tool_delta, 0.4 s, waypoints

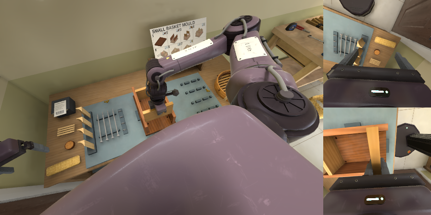R -16 605 304, 1 100 0, 36 0 -93, 18. L -494 490 45, 0 100 0, -80 0 -59, 110. Base. Head -36 61. Camera 824, 0 88 48, 100 0 0

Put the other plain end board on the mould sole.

R500500539500500500483 L500500500 B500500500
